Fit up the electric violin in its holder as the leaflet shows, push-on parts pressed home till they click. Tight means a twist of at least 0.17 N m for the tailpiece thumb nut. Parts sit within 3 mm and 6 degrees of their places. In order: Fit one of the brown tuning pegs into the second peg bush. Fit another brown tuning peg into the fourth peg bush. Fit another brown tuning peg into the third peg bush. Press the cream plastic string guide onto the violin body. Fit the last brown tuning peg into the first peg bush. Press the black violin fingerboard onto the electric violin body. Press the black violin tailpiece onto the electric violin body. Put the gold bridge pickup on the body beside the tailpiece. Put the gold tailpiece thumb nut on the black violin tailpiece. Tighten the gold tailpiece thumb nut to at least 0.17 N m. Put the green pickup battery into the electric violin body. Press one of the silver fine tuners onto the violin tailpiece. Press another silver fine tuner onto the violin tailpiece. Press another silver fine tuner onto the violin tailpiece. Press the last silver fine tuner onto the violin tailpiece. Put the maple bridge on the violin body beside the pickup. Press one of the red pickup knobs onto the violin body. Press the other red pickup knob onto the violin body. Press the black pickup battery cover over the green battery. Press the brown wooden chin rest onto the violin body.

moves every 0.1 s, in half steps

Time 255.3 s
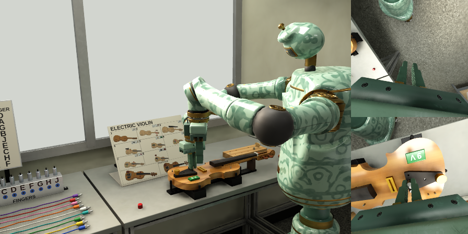C513 R511642613499600499412499453010e564565658 L511591498500600500488500401013e550547438

R500510500
R500510500
R502510500
R502510500
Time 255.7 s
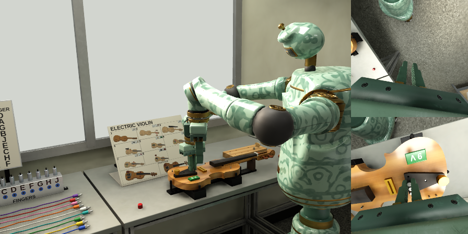C513 R511644613499600499412499453010e564567657 L511591499500600500488500401013e550547438

R502510500
R502514500
hold
R502512500500500498500
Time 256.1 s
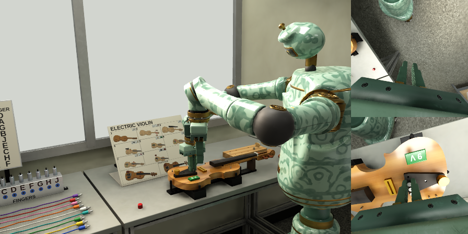C513 R511644613499600499412499453010e564567657 L512591498500600500488500401013e550547438

R502506500
R502504500
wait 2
R502496500
R502492500500500500500
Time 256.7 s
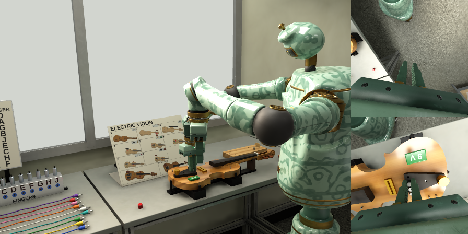C513 R511644613499600499412499453010e564567657 L511591498500600500488500401013e550547438

R502490500
hold
hold
hold
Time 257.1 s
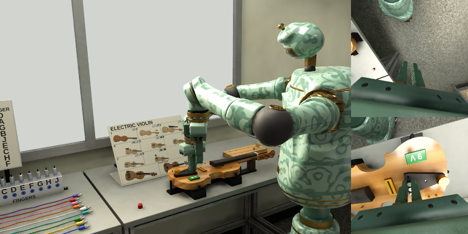C513 R511644613499600499412499453010e564567657 L511591499500600500488500401013e550547438

hold
R502496500
R502500500
R502500500
R502498500500500500510
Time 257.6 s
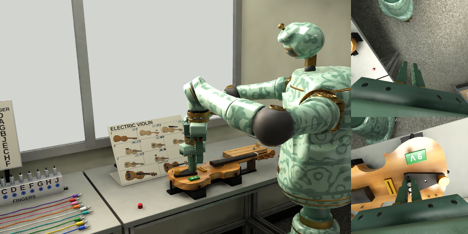C513 R511644613499600499412499453010e564567657 L511591498500600500488500401013e550547438

R502498500500500500506
R502496500
R502480500
R505460505
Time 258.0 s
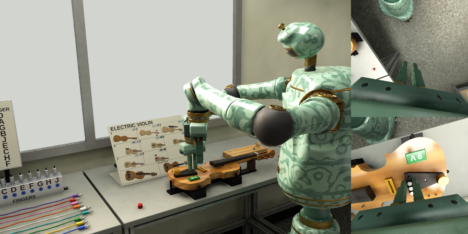C513 R511643613499600499412499453016e564566657 L511591499500600500488500401013e550547438

R521454523500504500500
R542460544500508500500
R561472567500514500500
R576480581500518498511
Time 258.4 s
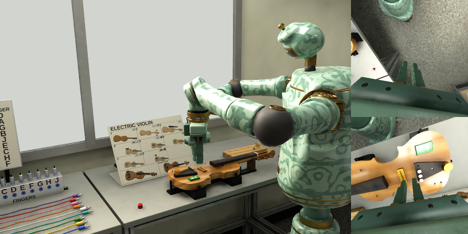C513 R519634621498600500409498458016e572560668 L511591498500600500488500401013e550547438

R583486588500522498500
R584488590500524498500
R584492590500526498500
R584494590500528498500
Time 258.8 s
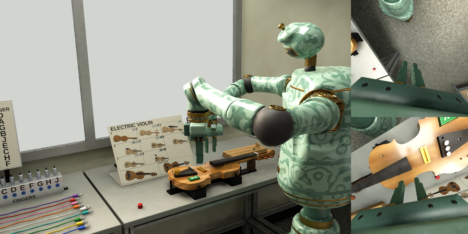C513 R536632640498600500403498474027e592558683 L511591499500600500488500401013e550547438

R584496590500530498500
R584498590500530498500
R584498590500530498500
R584500590500530498500
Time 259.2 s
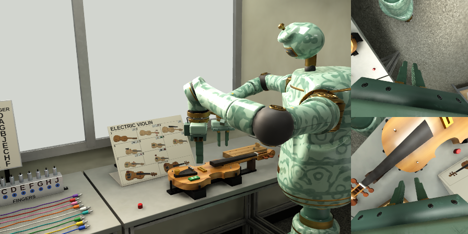C513 R554631660499600499400498496027e617557691 L511591499500600500488500401013e550547438

R586500593500532498500
R586502593500532498500
R584504590502530498500
R582510590502530498500
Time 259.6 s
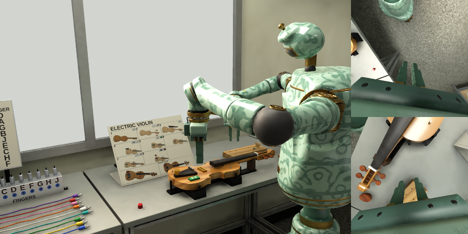C513 R572631679499600500402499519027e641556691 L512591499500600500488500401013e550547438

R581516588500528498500e579500483
R583522588500528498500e569502481
R583528588502526498500e561504480
R579532586502524500500
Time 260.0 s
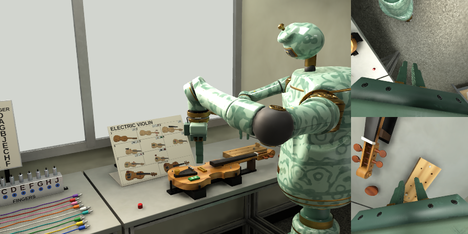C513 R589636698499600500408500539027e656556686 L511591499500600500488500401013e550547438

R574534579502520500500
R563532569502516498500
R551532557500512498500
R537530541500510500500e504510499
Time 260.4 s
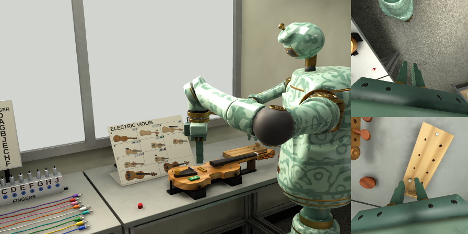C513 R602643713500600500413500550027e661556684 L512591499500600500488500401013e550547438

R521526521
R507520507
R502514500
R500508500
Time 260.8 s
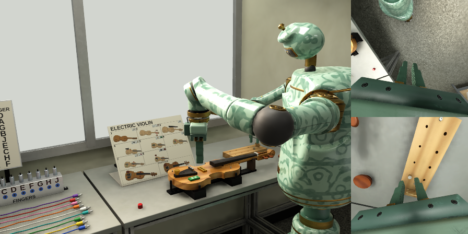C513 R605648716500600500415500552027e660558685 L511591499500600500488500401013e550547438

hold
hold
hold
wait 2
R500520500500502500500
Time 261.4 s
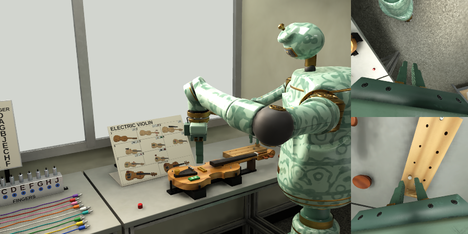C513 R605649716500600500415500552027e660558685 L511591499500600500488500401013e550547438

R498540502
R498544500500502502500
R500534500
R502518500
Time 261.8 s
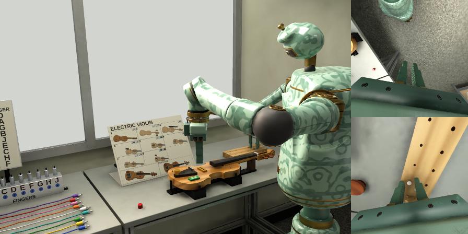C513 R605657716499600500415499553027e655559687 L511591499500600500488500401013e550548438

R502504500
hold
R500498498500500500473
hold
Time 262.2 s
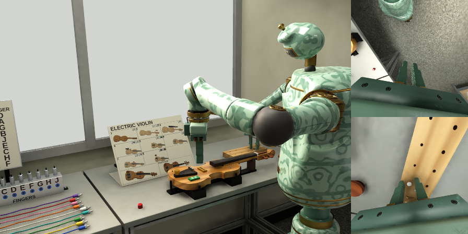C513 R605658716499600500415499553021e655559687 L511591499500600500488500401013e550547438

hold
hold
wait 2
R500484500
R500468500
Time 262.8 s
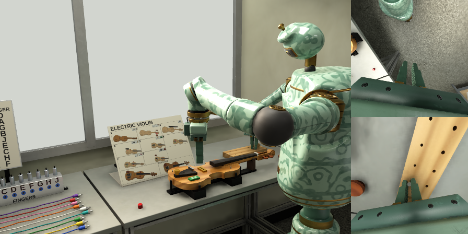C513 R605657716499600500415499553010e656559686 L511591499500600500488500401013e550548438

R497452495
R488442486500498500500
R469434463500492498500
R448432440500486498500
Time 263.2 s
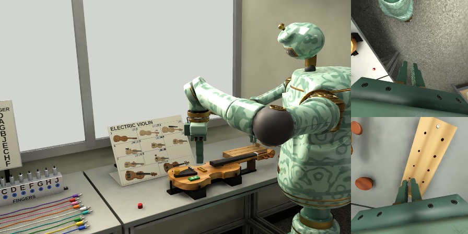C513 R603646714499600500415499552010e660556685 L512591499500600500488500401013e550547438

R434434426500480500500
R428438419498478500500
R429440417498476500500
R427442417498474500500
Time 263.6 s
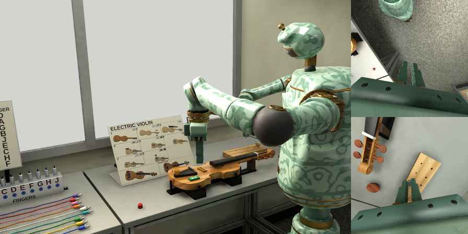C513 R587631696499600501407499537010e656554686 L512591499500600500488500401013e550547438

R425450413498474500500
R422460408498472500500
R420474408500470500500
R418488406500470500500
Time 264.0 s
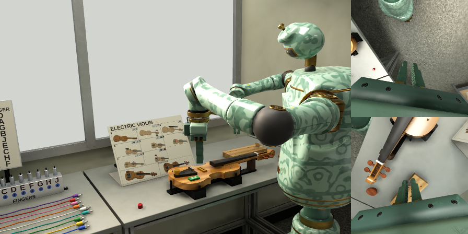C513 R573622680499600501402499520010e641555690 L512591499500600500488500401013e550547438

R418496406498470500500
R420498406498470500500e383504500
R420500406500470500500e382498492
R420500406500472502500
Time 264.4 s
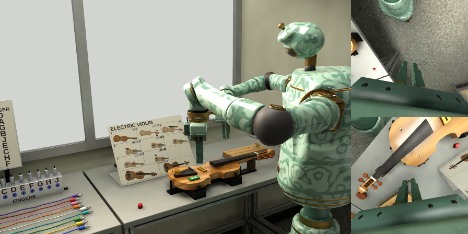C513 R553621657500600501400500495010e616556691 L511591499500600500488500401013e550547438

R420506406498472502500
R420510406498472502500
R420518408500472502500
R422524408500472502500
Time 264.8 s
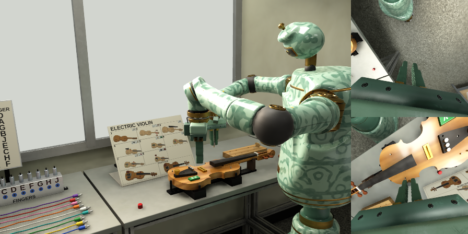C513 R538623640500600500403500477010e591559682 L511591499500600500488500401013e550547438

R424530409500476500500
R424532411500478500500
R431532418498480502500
R437532427497482504500
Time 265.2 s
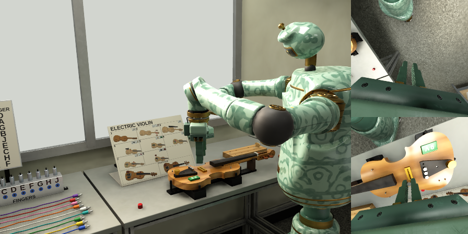C513 R520630618501600501409501458010e571563667 L511591498500600500488500401013e550547438

R453534445500488502500
R467536463500492502500
R482530481
R495522495
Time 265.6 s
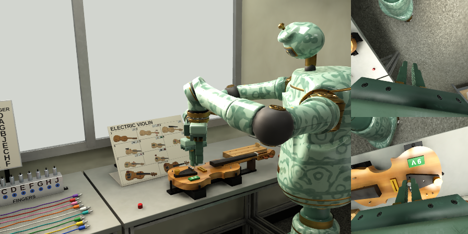C513 R513637609501600500412501452010e564567657 L511591498500600500488500401013e550547438

R502514502
hold
R502502502
hold
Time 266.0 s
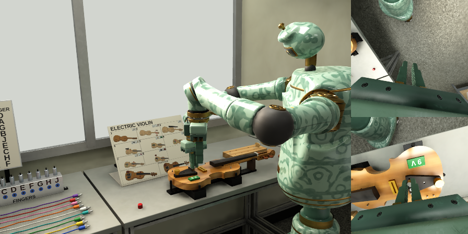C513 R512639609500600500412500452010e564568657 L511591498500600500488500401013e550547438

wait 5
R500500500
R500502502
R502504502500500502500
R502502502500502502500
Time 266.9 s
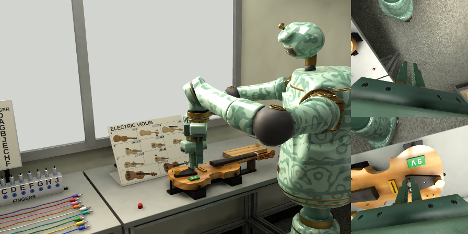C513 R512640610500600500412500452010e565568657 L511591498500600500488500401013e550547438

R502504500
R502506500
R502510500
R500510500
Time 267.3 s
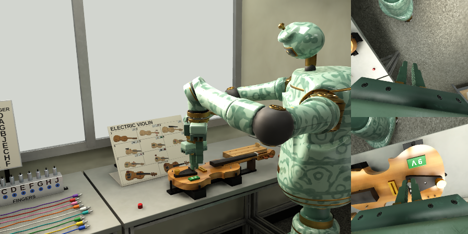C513 R513641610499600500412499453010e565569657 L511591498500600500488500401013e550547438

R500510500
R500510500
R500510500
R502510500
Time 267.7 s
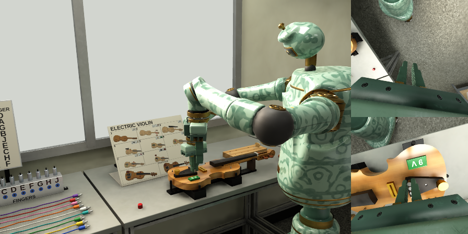C513 R512644610499600500412499453010e565571656 L511591499500600500488500401013e550547438

R502510500
R502514500
R502516500
hold
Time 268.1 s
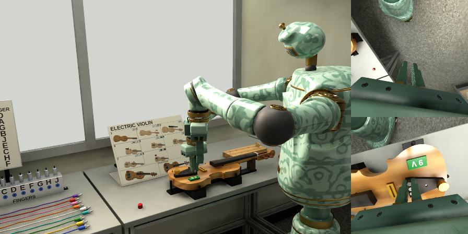C513 R512644610499600500412499453010e565571656 L512591498500600500488500401013e550547438

R502510500
R502506500
R502504500
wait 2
R502498502
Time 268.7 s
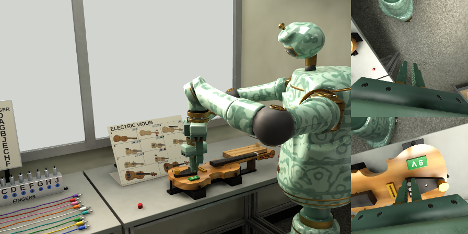C513 R512644610499600500412499453010e565571656 L512591498500600500488500401013e550547438

R502494502
R502492502
R502492500500500502500
hold
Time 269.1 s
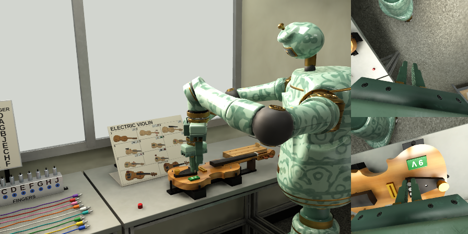C513 R512644610499600500412499453010e565571657 L511591498500600500488500401013e550547438

R500492500500500500500
hold
hold
R502496502
R502500502
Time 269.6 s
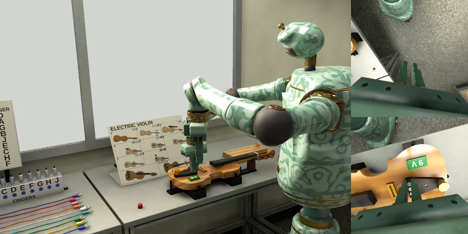C513 R512644610499600499412499453010e565571657 L511591499500600500488500401013e550547438

R502500502
R502500502500500500510
R502500502500500500506
R502498500
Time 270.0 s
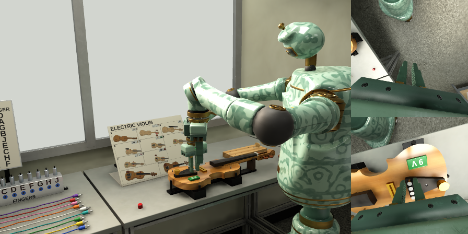C513 R512644610499600499412499453020e565571657 L511591499500600500488500401013e550547438

R500478498
R502456502500502500500
R511444512500512500500
R525442526498524500500
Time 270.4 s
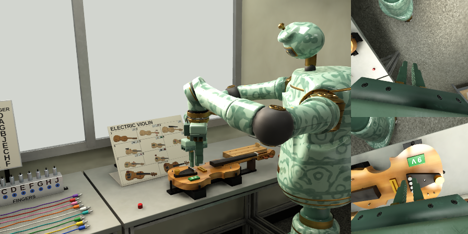C513 R513637611499600499410499456016e566566659 L511591498500600500488500401013e550547438

R549460555498538500500
R569484582500552498510
R580498596500560498500
R584500596500566498500
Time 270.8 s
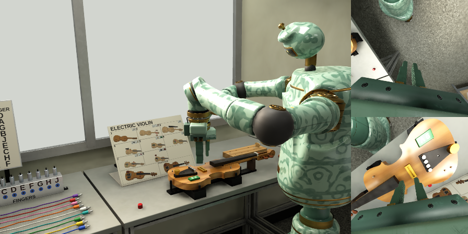C513 R524631624498600499401498484026e580564674 L511591499500600500488500401013e550547438

R582500592500568498500
R578500592500570498500
R577502587500570498500
R573502585498570498500
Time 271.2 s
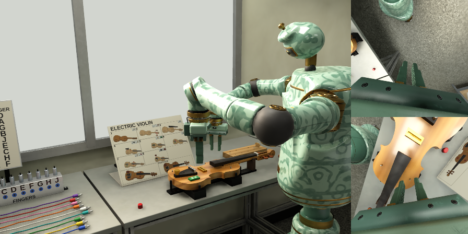C513 R543631646498600499408499540026e602563687 L511591499500600500488500401013e550547438

R571502583498568498500
R570500580500568498500
R570500580503570496500
R568500580500570498500
